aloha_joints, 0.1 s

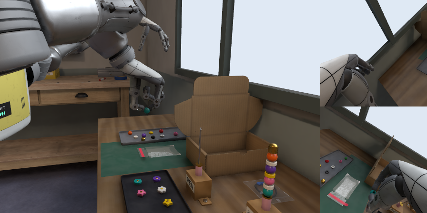R joints 86 59 -61 118 -107 75 -113, 533 -60 167, -3 12 -99, 96 28 0, 1, tips 18 39 123, 19 64 124, 7 48 68, -11 46 60. L joints 60 99 -25 115 94 -83 38, 547 460 338, 0 0 -100, -100 0 0, 104, tips 9 10 133, 25 -112 135, 6 -113 135, -11 -113 131. Torso joints 578. Camera 559 -678 323, 2 97 -23, 100 -2 0
[1.042, 1.735, -0.439, 2.001, 1.643, -1.457, 0.657, 1.00, 0.009, 0.010, 0.133, 0.025, -0.112, 0.135, 0.006, -0.113, 0.135, -0.011, -0.113, 0.131, 1.501, 1.035, -1.064, 2.059, -1.861, 1.306, -1.976, 0.01, 0.018, 0.039, 0.123, 0.019, 0.064, 0.124, 0.007, 0.048, 0.068, -0.011, 0.046, 0.060, 0.578]

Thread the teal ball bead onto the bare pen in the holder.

[1.043, 1.734, -0.439, 2.001, 1.642, -1.459, 0.657, 1.00, 0.009, 0.010, 0.133, 0.025, -0.112, 0.135, 0.006, -0.113, 0.135, -0.011, -0.113, 0.131, 1.493, 1.112, -1.057, 1.982, -1.845, 1.324, -1.997, 0.00, 0.019, 0.048, 0.120, 0.020, 0.057, 0.120, 0.007, 0.048, 0.068, -0.011, 0.046, 0.061, 0.578]
